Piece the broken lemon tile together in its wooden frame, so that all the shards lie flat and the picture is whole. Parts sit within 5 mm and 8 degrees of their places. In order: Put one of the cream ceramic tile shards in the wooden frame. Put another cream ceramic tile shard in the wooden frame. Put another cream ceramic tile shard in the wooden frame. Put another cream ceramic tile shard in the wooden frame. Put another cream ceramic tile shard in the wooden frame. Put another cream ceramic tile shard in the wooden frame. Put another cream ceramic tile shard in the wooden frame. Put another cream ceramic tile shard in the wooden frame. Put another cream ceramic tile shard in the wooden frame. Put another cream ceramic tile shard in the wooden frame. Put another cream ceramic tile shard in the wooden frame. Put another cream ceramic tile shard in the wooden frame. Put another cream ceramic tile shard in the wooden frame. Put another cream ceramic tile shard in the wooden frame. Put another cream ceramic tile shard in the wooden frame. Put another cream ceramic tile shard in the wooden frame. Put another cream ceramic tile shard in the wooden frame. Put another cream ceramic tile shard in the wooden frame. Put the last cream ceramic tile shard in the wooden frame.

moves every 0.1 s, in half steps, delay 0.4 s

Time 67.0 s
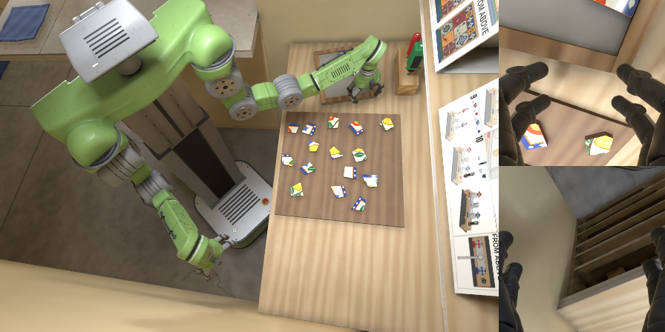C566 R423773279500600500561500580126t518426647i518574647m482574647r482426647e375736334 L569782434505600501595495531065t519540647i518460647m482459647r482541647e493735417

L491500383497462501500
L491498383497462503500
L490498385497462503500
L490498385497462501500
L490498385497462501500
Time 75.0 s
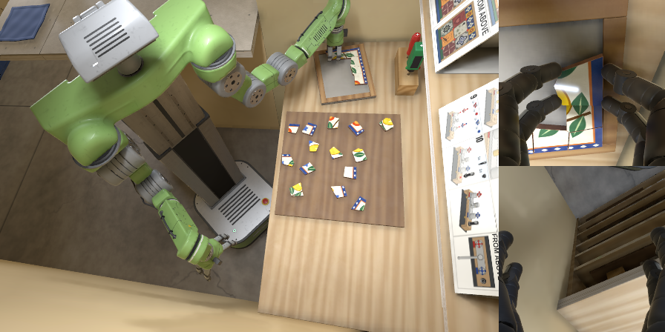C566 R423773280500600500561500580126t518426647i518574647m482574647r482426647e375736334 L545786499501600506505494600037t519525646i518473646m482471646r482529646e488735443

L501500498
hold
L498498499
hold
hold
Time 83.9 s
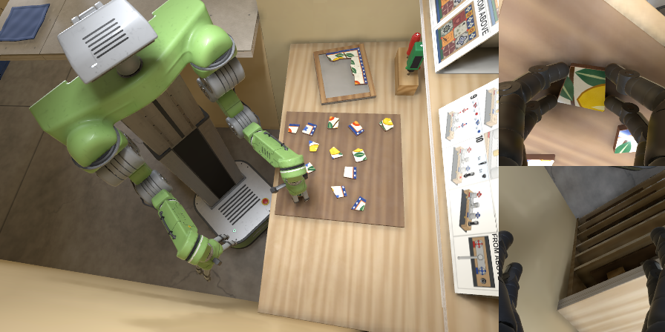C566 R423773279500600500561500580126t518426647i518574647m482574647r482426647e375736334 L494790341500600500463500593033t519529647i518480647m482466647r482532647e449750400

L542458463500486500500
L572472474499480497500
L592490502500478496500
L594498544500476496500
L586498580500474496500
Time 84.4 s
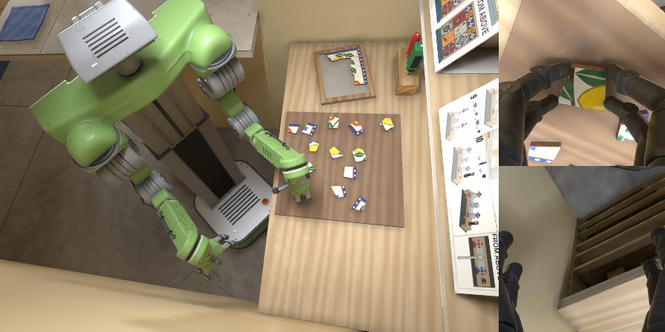C566 R423773280500600500561500580126t518426647i518574647m482574647r482426647e375736334 L497784338500600500460500592031t519528647i518481646m482468646r482532646e451747397

L575498599500474496500
L566498604500474496500
L556498609500474496500
L548500612500474496500
L545500615502474496500
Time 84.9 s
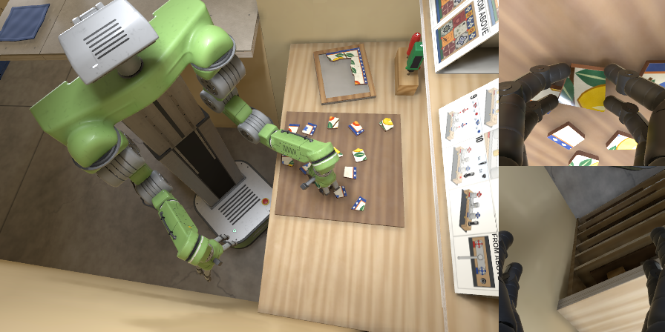C566 R423773279500600500561500580126t518426647i518574647m482574647r482426647e375736334 L522782350502600500439501579031t519528647i518481646m482468646r482532646e462746392

L542500616502474496500
L532498618500474496500
L522498622501474494500
L510500626502474496500
L498500623502474496500
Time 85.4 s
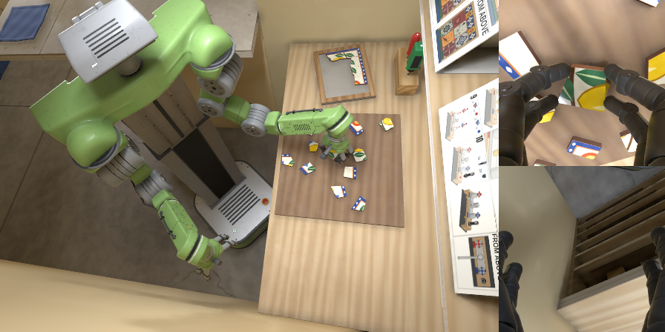C566 R423773279500600500561500580126t518426647i518574647m482574647r482426647e375736334 L535782377505600500423503563031t519528647i518481646m482468646r482532646e463747398

L471498614502474496500
L449498604500476496500
L464498604500476496500
L498500608501474498500
L528500612501474498500
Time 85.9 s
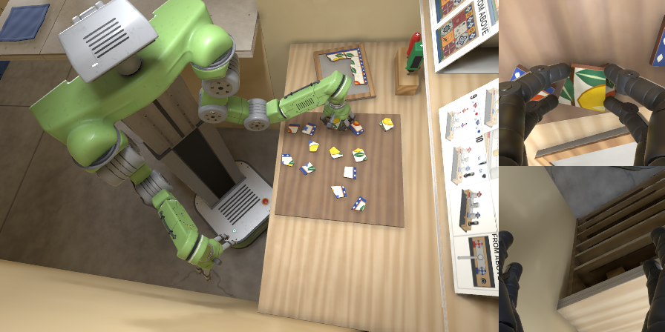C566 R423773280500600500561500580126t518426647i518574647m482574647r482426647e375736334 L538782410508600501410507543031t519528647i518481646m482468646r482532646e463748404

L545502615499474497500
L551500615500474496500
L549498614500474496500
L547496614500474496500
L546496613500474496500
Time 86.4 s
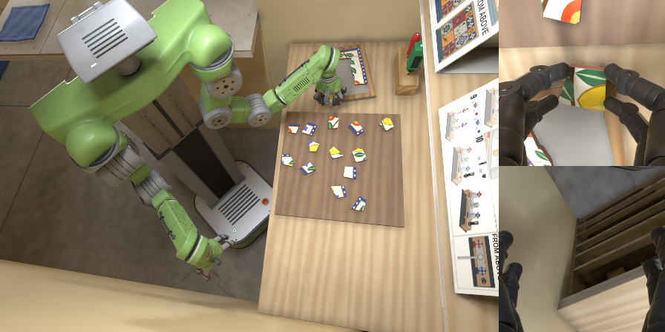C566 R423773279500600500561500580126t518426647i518574647m482574647r482426647e375736334 L537782438511599501403510520031t519528647i518481646m482468646r482532646e462749410

L545496608501476494500
L542498600501478494500
L533504581500482496500
L523508558500486496500
L512506529
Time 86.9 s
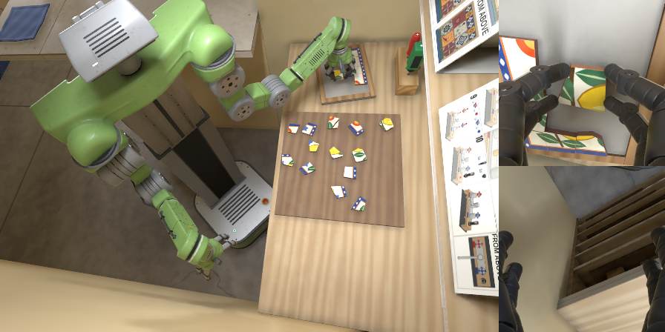C566 R423773280500600500561500580126t518426647i518574647m482574647r482426647e375736334 L550782469512599501401512496031t519528647i518481646m482468646r482532646e480746426

hold
hold
hold
hold
hold
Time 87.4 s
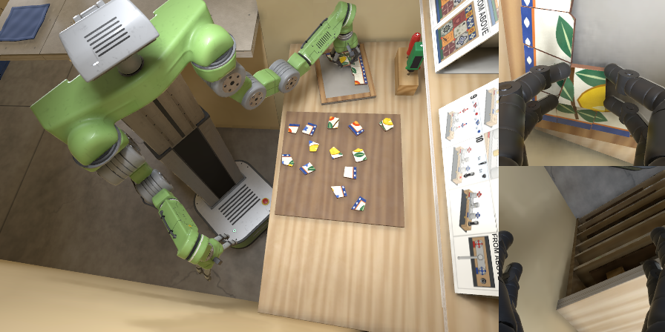C566 R423773280500600500561500580126t518426647i518574647m482574647r482426647e375736334 L557784486514599502402514484031t519528647i518481646m482468646r482532646e489740438

hold
L499498497
Li500511496
hold
hold
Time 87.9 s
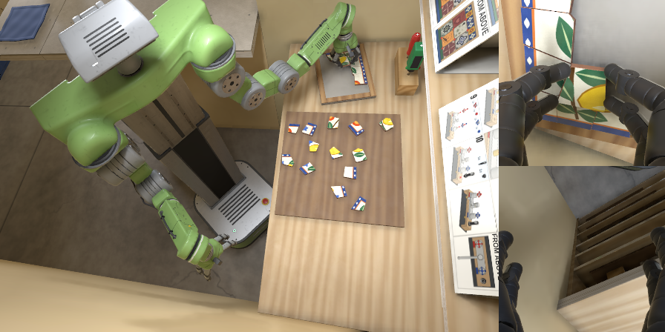C566 R423773280500600500561500580126t518426647i518574647m482574647r482426647e375736334 L557784485515599502402515484031t519528647i518481646m482468646r482532646e489740438

L496502500
L495506502500498500500
L496514500
L497516501
L498512504
L501504507501502498500
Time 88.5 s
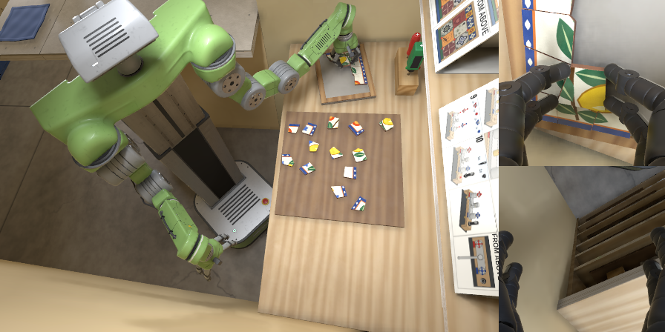C566 R423773280500600500561500580126t518426647i518574647m482574647r482426647e375736334 L557784485515599502402515484031t519528647i518481646m482468646r482532646e489741438

L501498509
L499498508
hold
hold
hold
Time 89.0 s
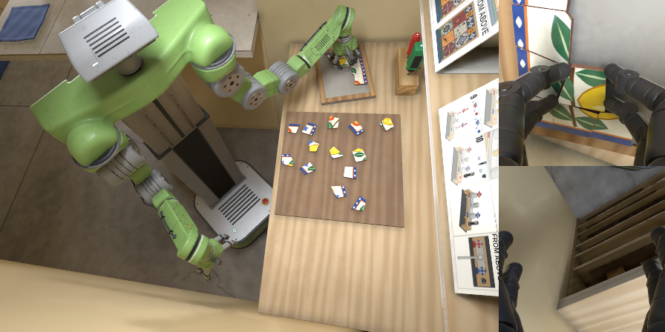C566 R423773280500600500561500580126t518426647i518574647m482574647r482426647e375736334 L557788486515599503402515484031t519528647i518481646m482468646r482532646e489741438

L498500499t500496499i500506499m500507499r500493499
Lt501500500i500501500m500501500r500500501
Lt500501500i500499500m500499500r500501500
Lt500501500i500498500m500498500r500501500
Lt500502500i500497500m500498500r500502499
L498496499t500503500i500497500m500497500r500503500
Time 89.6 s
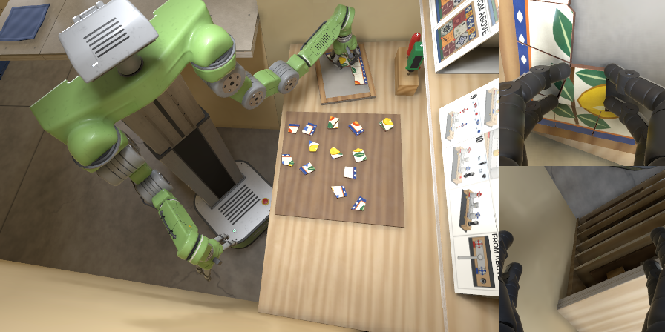C566 R423773280500600500561500580126t518426647i518574647m482574647r482426647e375736334 L558788487515599503403516484032t519529647i518481646m482468647r482532647e489741438

L497484501t500508500i500485500m500492500r500509500
L499472497500504500500t500510500i500479500m500490500r500510500
L506472476504524502500i500483500m500494500r500506500
L515478450507546505500m500499500r500501500
L524486428510570507500
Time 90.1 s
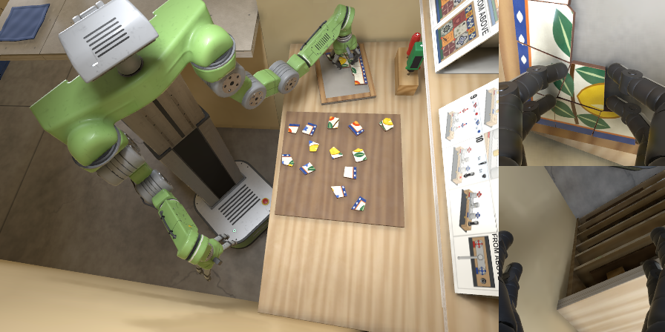C566 R423773280500600500561500580126t518426647i518574647m482574647r482426647e375736334 L558787487515599503402515484039t519532647i518478646m482464647r482535647e489741438

L530496413510586507500
L534500406510594507500m500501500
L534498406510594507500
L533498407508594508500
L531498407506594507500
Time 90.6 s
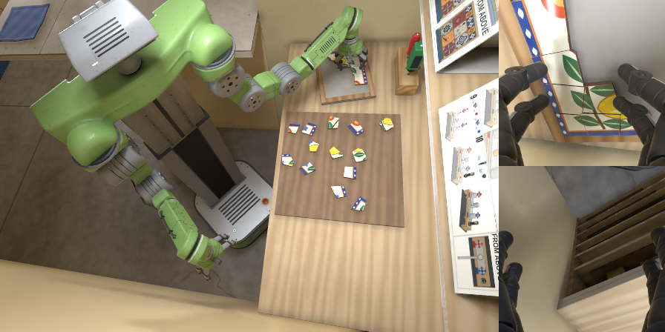C566 R423773280500600500561500580126t518426647i518574647m482574647r482426647e375736334 L562782475513599503404512526066t519541647i518459646m482458647r482542647e491740434

L531496407506594507500
L531498407506594507500
L533498407505596504500
L533498407503596503500
L531496407502594505500
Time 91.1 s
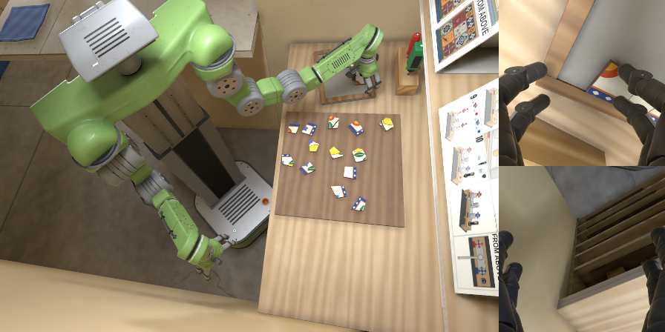C566 R423773280500600500561500580126t518426647i518574647m482574647r482426647e375736334 L572782449508600502460502592067t519542647i518459646m482458647r482542647e496737423

L531496407502594505500
L531496411500590504500
L526498418500584504500
L522498433499568502500e527470472
L513498453498548499500e518478479
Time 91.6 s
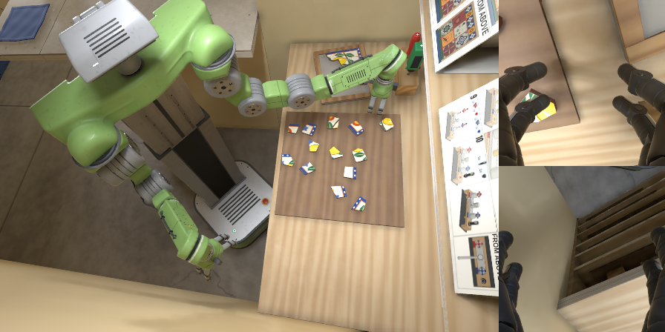C566 R423773280500600500561500580126t518426647i518574647m482574647r482426647e375736334 L581782424503600501547498588067t519542647i518459646m482458647r482542647e503732413

L506496476498524499500
hold
hold
L497496501
hold
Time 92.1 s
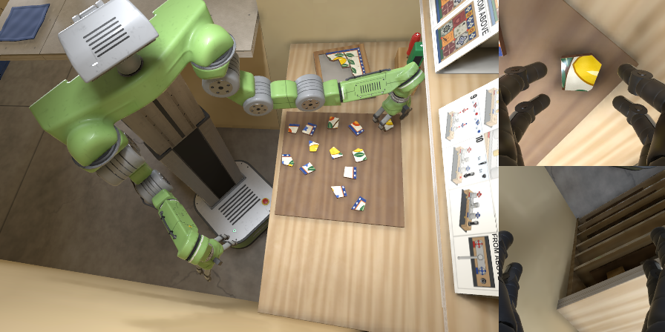C566 R423773279500600500561500580126t518426647i518574647m482574647r482426647e375736334 L588782406500600500590500543067t519542647i518459646m482458647r482542647e511724405

hold
L496496498
hold
L496496500
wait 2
Lt499495500i500504501m500506500r500494500
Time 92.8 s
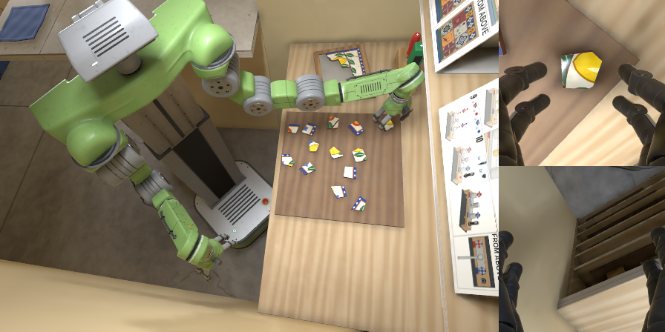C566 R423773279500600500561500580126t518426647i518574647m482574647r482426647e375736334 L588782406500600500590500543067t519542647i518459646m482458647r482542647e511723405

hold
Li500504500r500494500
Lt500498500i500503500m500503500r500495500
Lm500502500r500495500
Li500501500r500495500
Lr500495500
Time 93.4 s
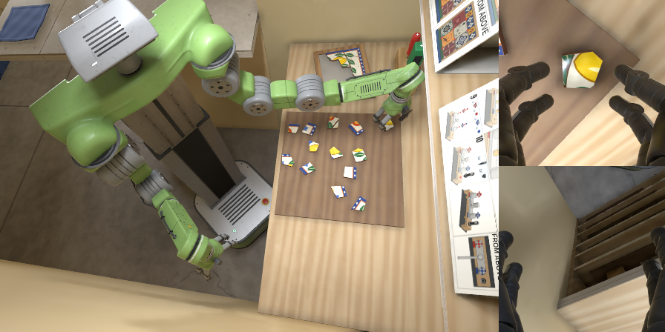C566 R423773280500600500561500580126t518426647i518574647m482574647r482426647e375736334 L588782406500600500590500543060t518537647i518462647m482463647r482537647e511723405

Lr500495500
hold
hold
L497522503500502500500
L494544504500504500500
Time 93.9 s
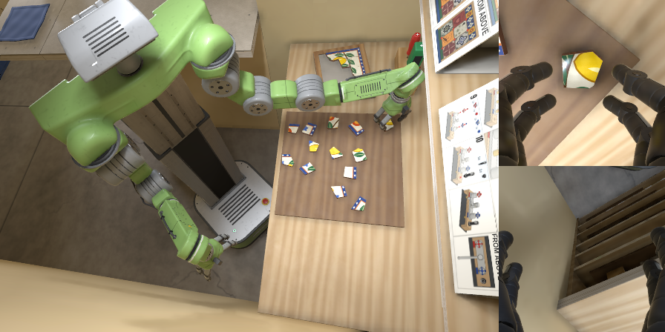C566 R423773280500600500561500580126t518426647i518574647m482574647r482426647e375736334 L588782406500600500590500543056t518536647i518464647m482465647r482530647e511723405

L495540502
L497524501
L497510501
hold
Lm500501500r500501500
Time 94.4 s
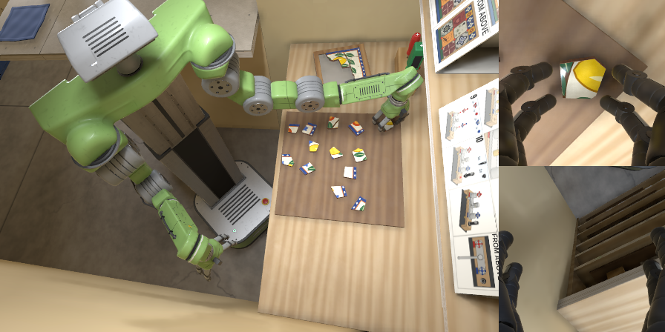C566 R423773280500600500561500580126t518426647i518574647m482574647r482426647e375736334 L588788406499600500591501541056t518536647i518464647m482465647r482528647e511725405

Lr500502500
Lt500497500i500503500m500503500r500497500
Lt500495500i500505500m500505500r500495500
L497498501t500495500
Lt500495500i500505500m500505500r500495500
Lt500494500i500505500m500505500r500495500
L498500499t500498500i500501500m500501500r500499500
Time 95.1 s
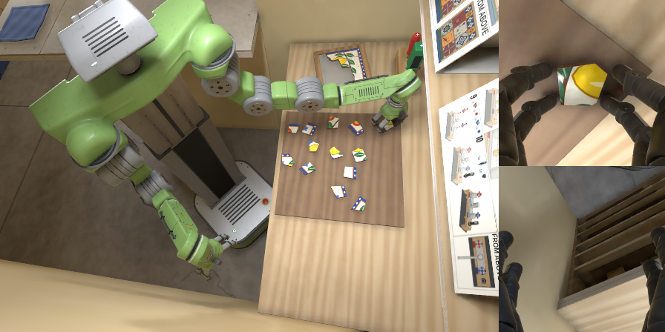C566 R423773280500600500561500580126t518426647i518574647m482574647r482426647e375736334 L588790406500600500591500541055t518536647i518464647m482466647r482528647e511727405

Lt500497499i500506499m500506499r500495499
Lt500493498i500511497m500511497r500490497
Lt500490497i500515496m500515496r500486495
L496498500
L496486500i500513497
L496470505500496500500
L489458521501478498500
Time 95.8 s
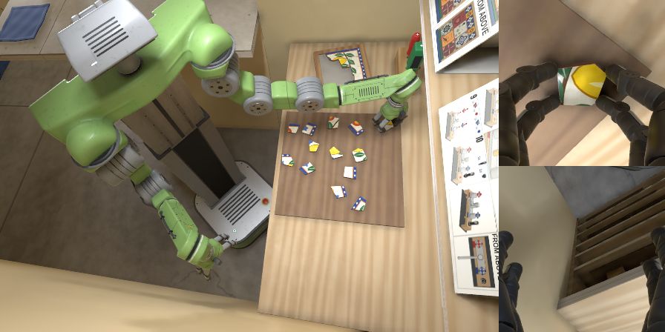C566 R423773280500600500561500580126t518426647i518574647m482574647r482426647e375736334 L588790406500600500591500541044t518529647i518470646m482471646r482522646e511726405

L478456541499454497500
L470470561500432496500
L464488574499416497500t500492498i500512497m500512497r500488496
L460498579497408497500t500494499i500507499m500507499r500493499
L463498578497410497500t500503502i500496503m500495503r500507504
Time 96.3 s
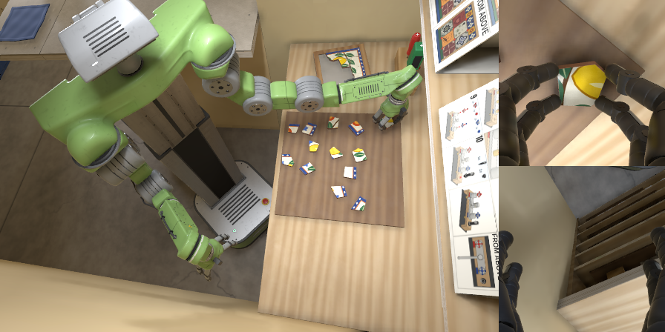C566 R423773279500600500561500580126t518426647i518574647m482574647r482426647e375736334 L587785408500600500588500548043t518529646i518470646m482471646r482522646e509726406

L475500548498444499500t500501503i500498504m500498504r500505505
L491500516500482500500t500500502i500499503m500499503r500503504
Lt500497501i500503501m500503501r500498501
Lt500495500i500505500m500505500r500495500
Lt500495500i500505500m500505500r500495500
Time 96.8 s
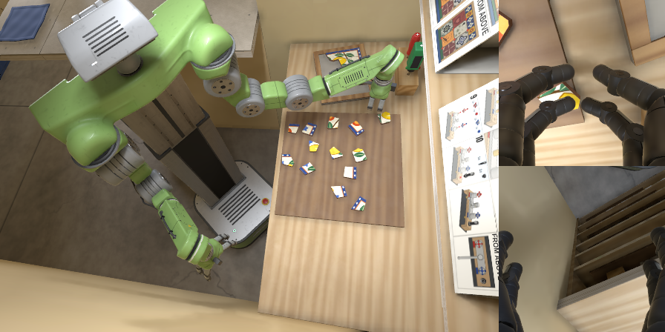C566 R423773280500600500561500580126t518426647i518574647m482574647r482426647e375736334 L578782427505600500531499595018t518518644i518484644m482485644r482508643e500733414

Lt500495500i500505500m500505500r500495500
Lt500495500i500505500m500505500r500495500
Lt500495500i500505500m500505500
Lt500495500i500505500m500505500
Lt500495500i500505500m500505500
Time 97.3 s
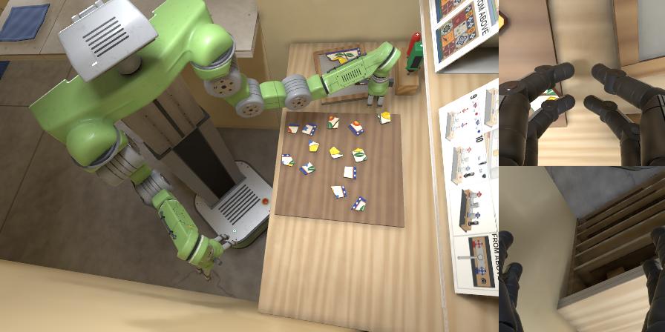C566 R423773279500600500561500580126t518426647i518574647m482574647r482426647e375736334 L577782429505600500523499597014t518515647i518486647m482486647r482509647e500734414

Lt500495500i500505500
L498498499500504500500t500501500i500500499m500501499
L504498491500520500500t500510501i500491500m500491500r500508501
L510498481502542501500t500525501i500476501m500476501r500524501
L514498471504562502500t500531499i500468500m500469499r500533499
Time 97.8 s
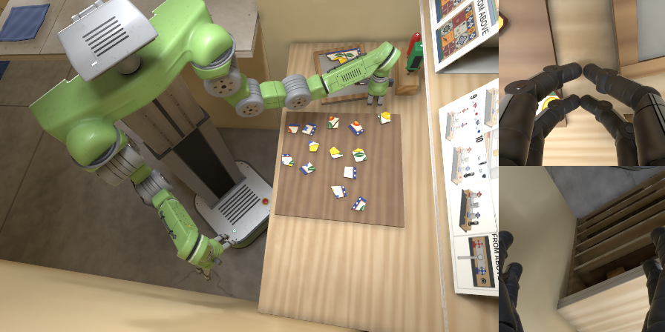C566 R423773280500600500561500580126t518426647i518574647m482574647r482426647e375736334 L577782429505600500523499597000t518508647i518493647m482492647r482506647e500734414

L517498466503572503500i500474499m500475499r500528499
L520496463501576503500
L520496463501578503500t500504500r500507499
L519496465502576501500
L517498470500568500500
